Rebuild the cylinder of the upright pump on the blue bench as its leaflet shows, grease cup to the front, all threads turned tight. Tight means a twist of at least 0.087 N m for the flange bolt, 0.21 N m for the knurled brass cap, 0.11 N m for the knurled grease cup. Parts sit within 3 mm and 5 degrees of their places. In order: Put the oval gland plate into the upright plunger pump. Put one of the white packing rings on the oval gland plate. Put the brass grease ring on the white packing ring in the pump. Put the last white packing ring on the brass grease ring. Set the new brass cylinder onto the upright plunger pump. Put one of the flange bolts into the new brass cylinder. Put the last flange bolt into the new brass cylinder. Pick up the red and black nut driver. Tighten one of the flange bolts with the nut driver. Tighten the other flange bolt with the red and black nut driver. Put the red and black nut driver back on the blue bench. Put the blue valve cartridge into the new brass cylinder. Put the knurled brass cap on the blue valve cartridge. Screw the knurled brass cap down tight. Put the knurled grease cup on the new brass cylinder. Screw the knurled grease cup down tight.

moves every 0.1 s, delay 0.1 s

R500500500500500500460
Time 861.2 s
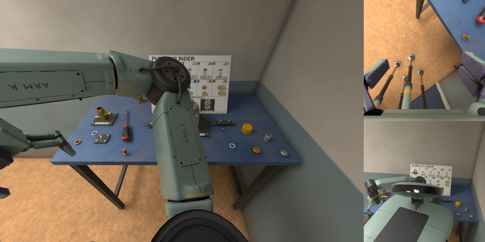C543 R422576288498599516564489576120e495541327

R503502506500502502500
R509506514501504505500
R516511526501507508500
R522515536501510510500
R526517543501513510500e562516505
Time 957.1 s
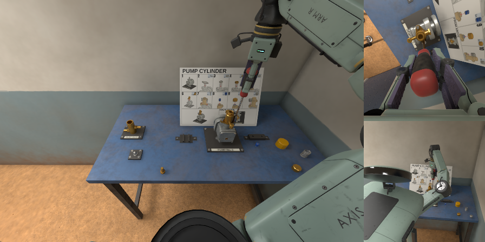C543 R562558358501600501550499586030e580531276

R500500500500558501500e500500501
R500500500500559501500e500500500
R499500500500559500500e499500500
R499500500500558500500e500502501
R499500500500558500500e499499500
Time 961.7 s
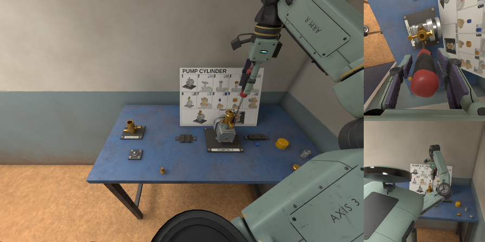C543 R562559358500600501513499599046e584539281

R500500500500442500500e500500500
R500500500500442500500e499499500
R500500500500441500500e499499500
R500500500500442500500e500499501
R500500500500442500500e500499501
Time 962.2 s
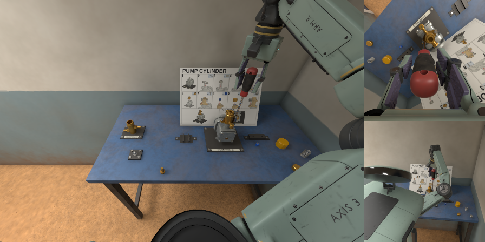C543 R562558358499600500417499555046e584539280

R500500500500454500476e499499500
R500500500500478500500
hold
hold
hold
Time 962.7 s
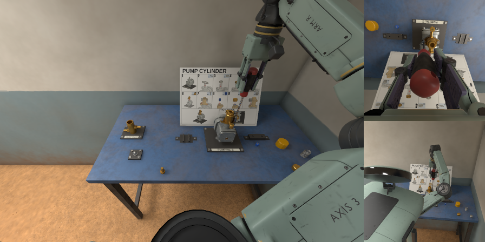C543 R562558358499600500400499495032e583539281

hold
hold
hold
R500500500500513499500
R500500500500537499500
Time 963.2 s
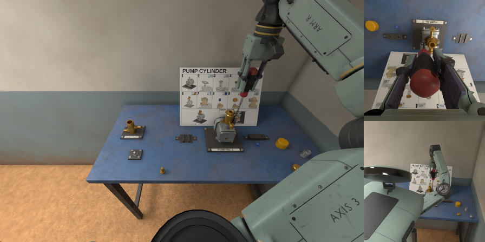C543 R562558358499600500400499495031e584539281

R500500500500553500500
R500500500500558500500
R500500500500558500500
R500500500500558500500e496490495
R500500500500560500500e497494497
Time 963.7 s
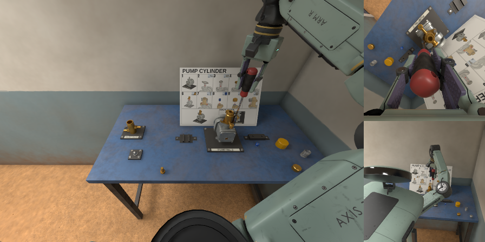C543 R562558358499600501427499569031e581532277

R500500500500559500500e499498500
R500500500500559500500e500501501
R500500500500558500500e499498500
R500500500500558501500e500500501
R500500500500560501500e500499500
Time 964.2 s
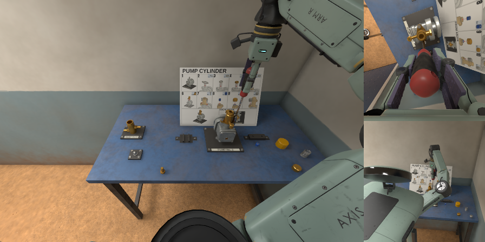C543 R562558358501600501540499592031e580530276

R500500500500559500500e500501501
R499500500500558500500e500501501
R499500500500560500500e500500500
R500500500500559501500e501501501
R500500500500559501500e500499499
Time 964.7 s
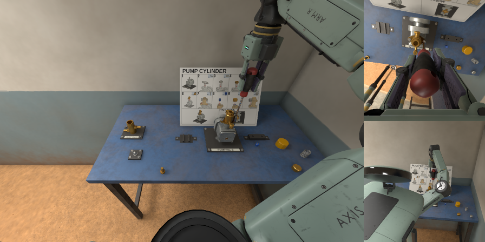C543 R562559358501600500600499504031e580530276

R500500500500559501500e500501501
R499500500500559500500e500500500
R499500500500559500500e500501500
R500500500501558500500e501502500
R500500501501559500500e500500499
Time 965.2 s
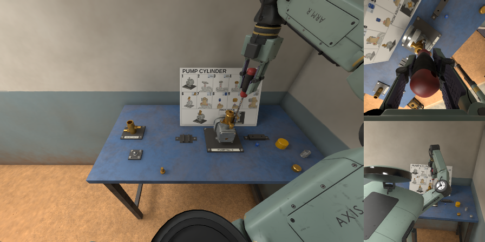C543 R562559358501600499557499418031e580530276

R500500501500558500500e501501500
R500500500501560500500e499497498
R500500500501560500500
R500500500501559500500e496492495
R500500500500546500500e500498499
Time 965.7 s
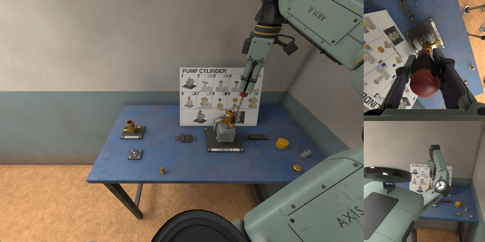C543 R561558358500600499452499412031e579528275

R501500501500522500500
hold
R500500500
hold
R500500500500500500515
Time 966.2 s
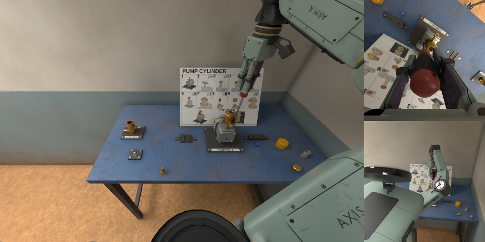C543 R562559358499600499414499449031e579528275

hold
hold
hold
hold
hold
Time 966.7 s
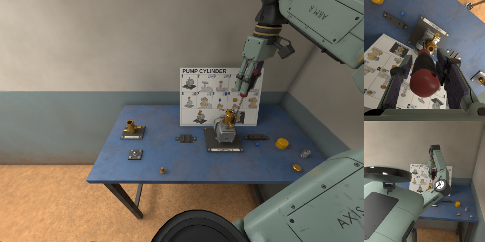C543 R561559358499600499414499449046e579528275

R500500500500487500500
R500500500500463500500
R500500500500447500500
R500501500500443500500
R500500500500442500500
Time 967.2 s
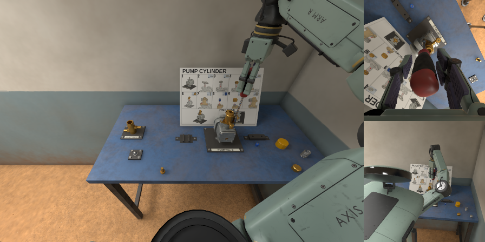C543 R562559358500600499447499415046e581532277

R500500500500442500500
R500500500500441500500
R500501500500440500500e502507504
R500501500500442500500e500500500
R500500500500440500500e500499499
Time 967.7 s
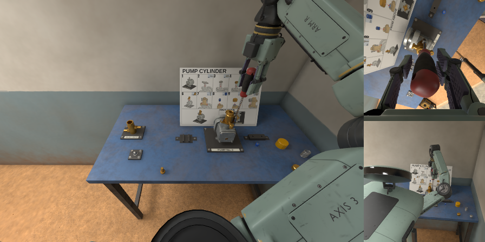C543 R562559358500600499543499410046e583539281

R500500500500441500500e500500500
R500500500500440500500e500501500
R500500500500441500500e501501499
R500499500500441500500e500499499
R500500500500441500500e501501499
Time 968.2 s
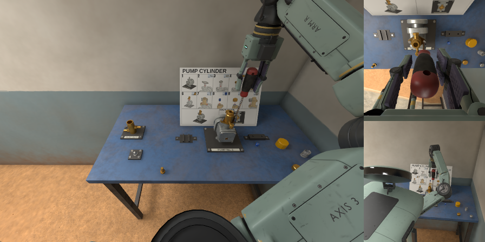C543 R562559358501600500599499510046e583539281

R500500500500442500500e501502500
R500500500500442500500e500501500
R500500500500442500500e500500500
R500500500500442500500e500500500
R500500500500441500500e500500500
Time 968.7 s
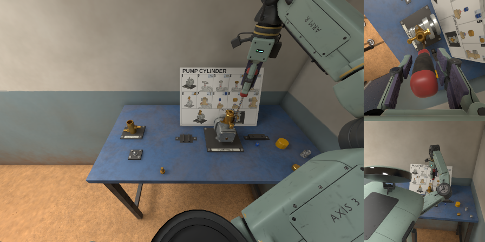C543 R562559358500600500535499594046e584539281

R500500500500441500500e500500500
R500500500500441500500e500499500
R500500500500441500500e500499500
R500500500500441500500e499499501
R500500500500441500500e499499501
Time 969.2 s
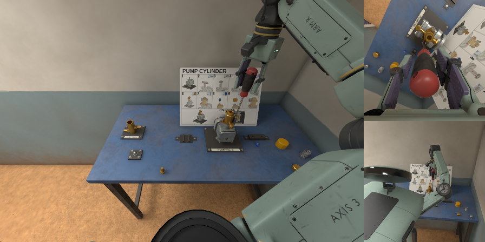C543 R562559358500600501440499580046e584539281

R500500500500441500500e499499501
R500500500500455500476
R500500500500478500500e500500500
hold
hold
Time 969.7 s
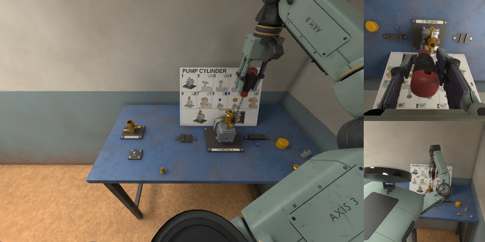C543 R562558358499600500400499495040e584539281

R500500500500500499500
hold
R500500500
hold
R500500500500513500500
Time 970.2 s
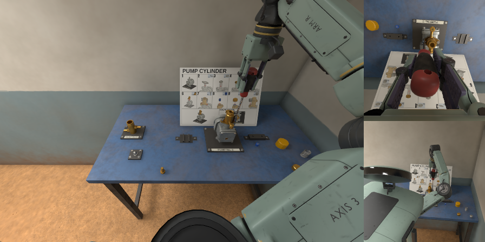C543 R561558358499600500400499495031e583539281

R500500500500537500500
R500500500500554500500
R500500500500558500500
R500500500500558500500e493482490
R500500500500558500500e496490495
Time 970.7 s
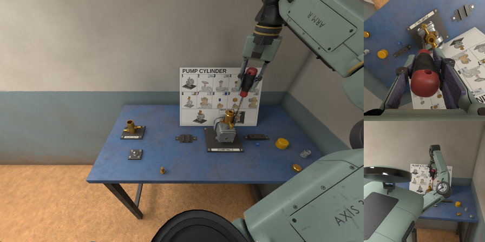C543 R562558358500600500414499551031e582534278

R500500500500559500500e498496498
R500500500500560500500e499499500
R500500500500559501500e500500500
R500500500500559500500e500499500
R500500500500559500500e501501501
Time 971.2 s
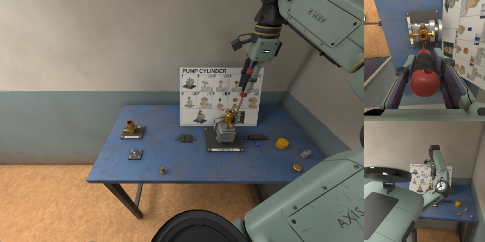C543 R562558358500600501519499598031e580531276

R500500500500559500500e499499500
R500500500500560501500e500501500
R500500500500560500500e500501500
R499500500500558500500e500500500
R499500500500559500500e501502500
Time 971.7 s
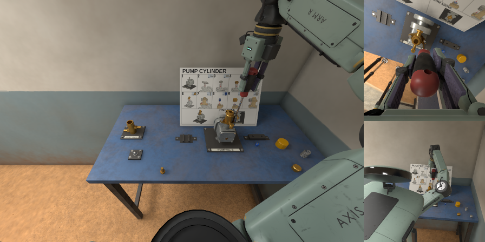C543 R562559358500600500593500537031e580531276

R500500500500560500500e499499499
R500500500500559501500e500501500
R500500500501559500500e500500499
R499500500500558500500e500500500
R500500501500559500500e501501501
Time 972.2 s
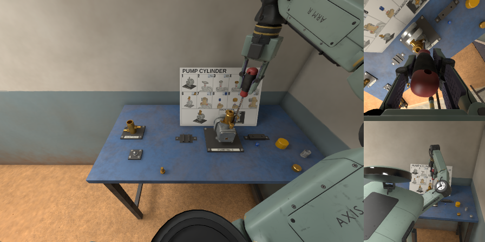C543 R562558358501600499566499425031e580530276

R500500501500559500500e500499499
R500500500501558500500e501501499
R500500500501559500500e500498497
R500500500501560500500
R500500500500559500500e496492495
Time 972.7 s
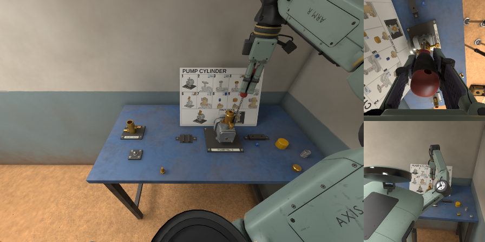C543 R561559358500600499462499408031e580530276

R500500500500546500500e499499499
R501500501500523500500
hold
R500500500
hold
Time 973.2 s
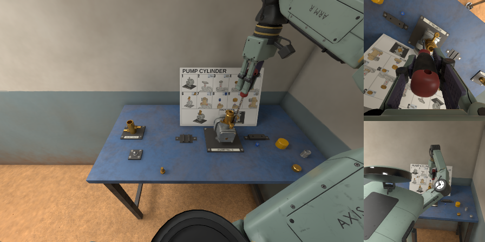C543 R562559358499600500414499449031e579528275

R500500500500500500515
hold
hold
hold
hold
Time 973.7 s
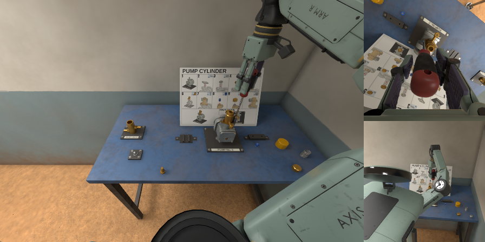C543 R562559358499600499414499449043e579528275

hold
R500500500500486500500
R500500500500463500500
R500500500500447500500
R500500500500441500500
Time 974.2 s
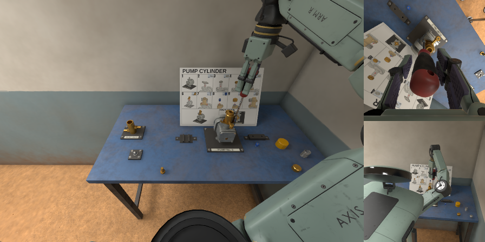C543 R562559358499600499437499422046e580530276

R500500500500440500500e508520510
R500500500500441500500
R500501500500441500500e504512506
R499500500500440500500e501503502
R500500500500441499500e500500500
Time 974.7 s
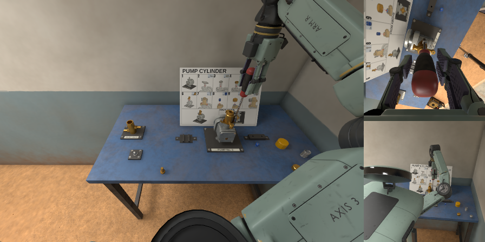C543 R562559358500600499543500410046e583538281

R500500500500441500500e500500499
R500500500500440500500e500501499
R500500500500442500500e500500499
R500500500500442500500e501500499
R500500500500441500500e501501500
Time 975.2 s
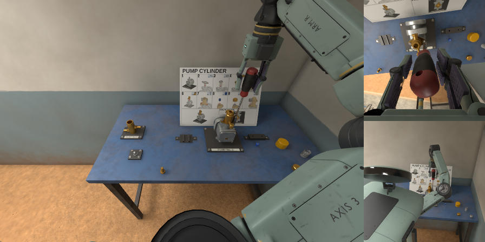C543 R562558358501600500600499499046e583538281

R500500500500442500500e500500500
R500500500500441500500e500501500
R500500500500442500500e501501500
R500500500500441500500e501501500
R500500500500440500500e500500500
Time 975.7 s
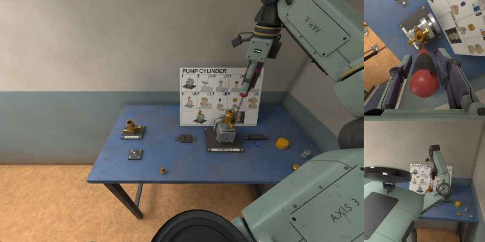C543 R562559358500600501545499589046e584539281

R500500500500442500500e500500500
R500500500500441500500e500499500
R500500500500440500500e499498501
R500500500500442500500e499500500
R500500500500442500500e499500501
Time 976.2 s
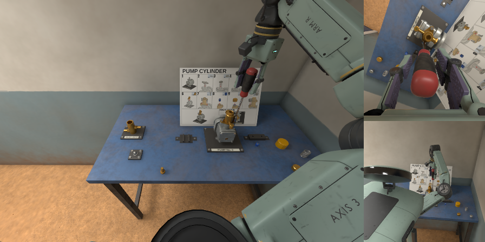C543 R562559358500600500439499580046e584539281

R500500500500441500500e500499501
R500500500500440500500e500499500
R500500500500454500476e499498500
R500500500500479499500
hold
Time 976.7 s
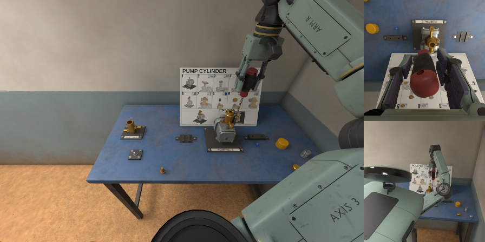C543 R562559358499600500400499500046e583539281

R500500500500500500500
hold
hold
hold
hold
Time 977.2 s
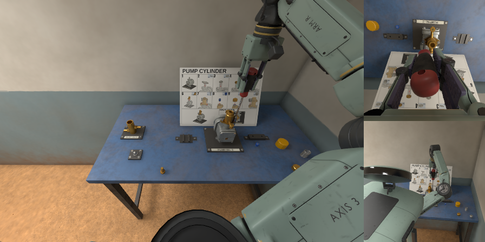C543 R562559358500600500400500495031e583539281

R500500500500513500500
R500500500500535500500
R500500500500550500500
R500500500500555500500
R500500500500555500500
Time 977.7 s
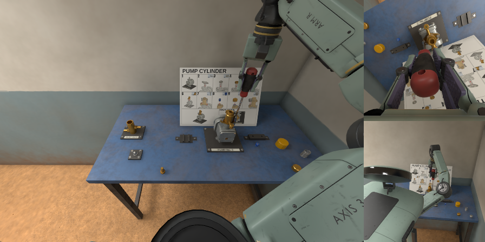C543 R562559358500600500408500539031e582535279

R500500500500556500500e496491494
R499500500500555500500
R500500500500556500500e500498498
R500500500500554500500e501501500
R500500500500556500500e501503501
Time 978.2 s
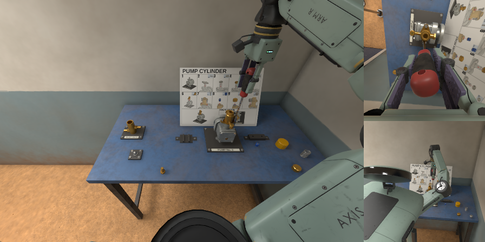C543 R562559358500600500498500600031e581531276

R500500500500550500500
R500500500500542500500e500500500
R500500500500535500500e502504502
R500500500500532500500
R500500500500534500500e500499500
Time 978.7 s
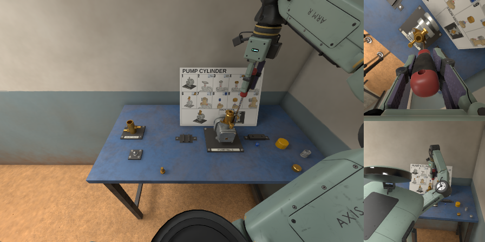C543 R561558358500600500571500570031e581531276

R500500500500534500500e501502501
R500500500500533500500
R500500500500532500500e500500500
R500500500500526500500e503505503
R500500500500513500500
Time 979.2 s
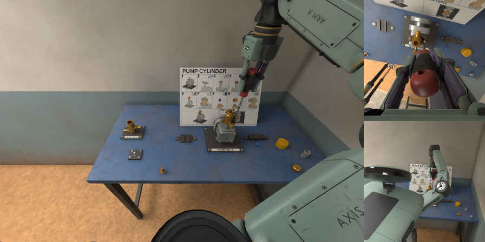C543 R561559358501600500599499516031e581531276

hold
hold
R500500500500495500500
R500499500500490500500
R500493500500492500500
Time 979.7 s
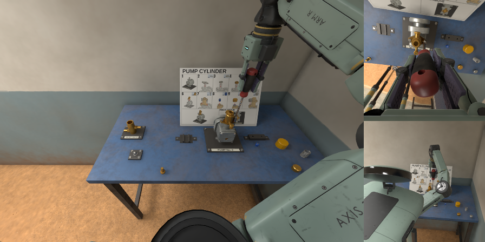C543 R562559358501600500599499515031e581532277

R501487499500494500500
R503484492500485500500
R503485485500474499500
R496490482500465499500
R487496483500461500500e505504492
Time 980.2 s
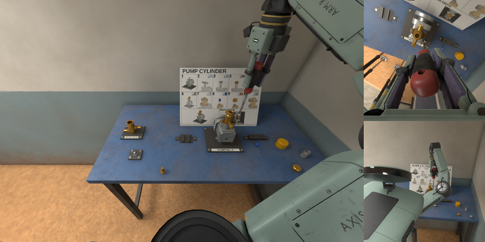C543 R562552354501600501589499545031e581532276

R480499488499459500500e502502496
R477499494499459500500e499501502
R477500501499459500500e497501509
R478501508500458501500e495501514
R483502514500461501500e495502517
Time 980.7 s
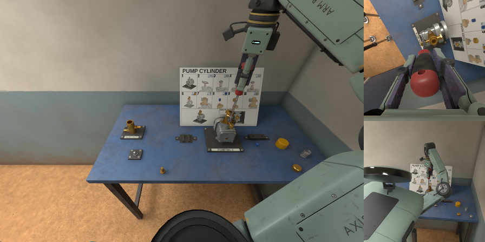C543 R552551350501600501539499592031e582533275

R490504516500465500500e495504518
R497506516500470500500e497507515
R503507513500477500500e499507510
R503505507501488500500
R501502502501496500500
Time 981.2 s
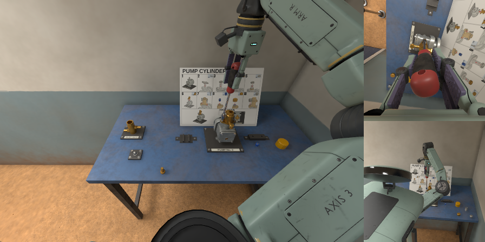C543 R548554358500600501476499597031e580536284

hold
R500499500
hold
R501502499
R502504498
R502505499
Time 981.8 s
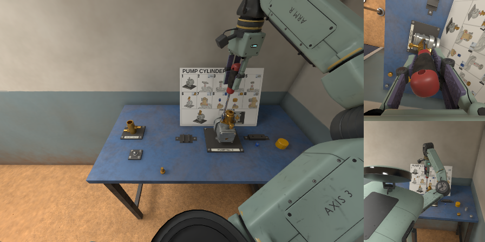C543 R549555358500600501475499597031e581536284

R501506500
R500506500
R500506500
hold
hold
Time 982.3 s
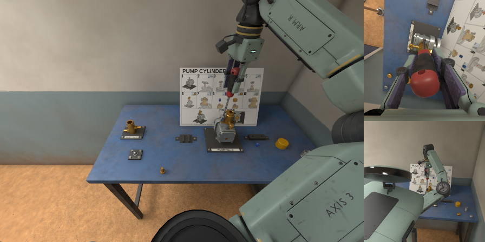C543 R549559357499600501475499597031e582538283

hold
R500500500500523499500
R499500500500547500500
R499499499500556500500
R499499499500555499500
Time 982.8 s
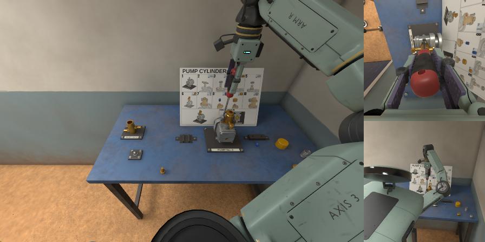C543 R549559358500600501520499598031e581535281

R499499500500554500500e495491496
R499499500500555500500e499502504
R499499501499555500500e499501502
R499500501499555500500e498499503
R499500500500555500500e499500502
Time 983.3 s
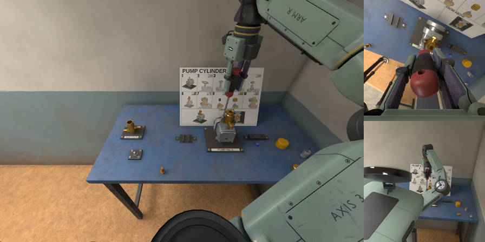C543 R548558358501600500595499532031e579531279

R500500500500556500500e499499501
R500499501500556501500e500501502
R500499501500555501500e499499501
R500499501500555500500e499500502
R500499501500554500500e499500501
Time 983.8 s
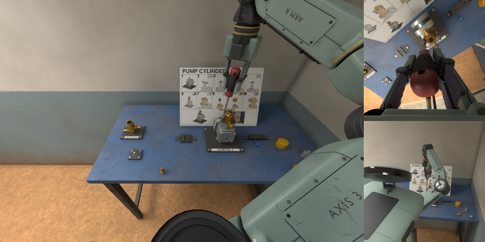C543 R548559358501600499575499433031e578530280

R501500501500556501500e500500501
R501500501500556501500e501502500
R500500500500556500500e500500499
R500500500500554500500e501501499
R501499500501555500500e500498496
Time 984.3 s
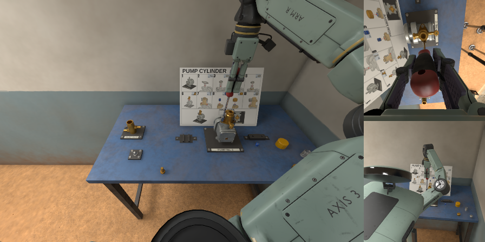C543 R548558358500600498479498402031e578530281

R501499500501552501500
R501499500500533500500
R500499500500511500500
hold
R500500500
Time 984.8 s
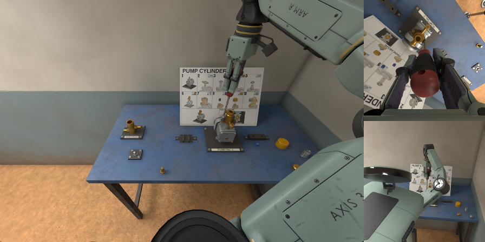C543 R549558358499600499427498431031e577527278

R500500500500500500515
hold
hold
hold
hold
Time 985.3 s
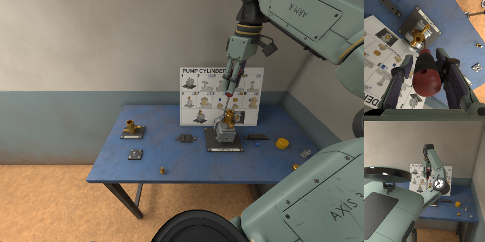C543 R549558358499600499427498431046e577527278

hold
R500500500500496500500
R500500500501476500500
R500500500501455500500
R500501500500445500500
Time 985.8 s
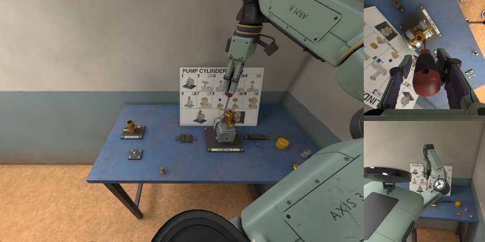C543 R549558358499600500447499415046e578529279

R499501500500445500500e508520513
R499500500501444500500
R500500500501444500500e504514508
R500500500500444500500e501506503
R500500500500443500500e500501501
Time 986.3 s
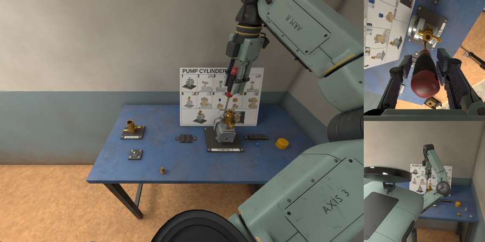C543 R549558358499600500548500412046e581538285

R500500499500444500500e500500500
R500500499500445500500e500500499
R500500500500443501500e500499499
R500500500500444501500e500499499
R500500500501444500500e500500499
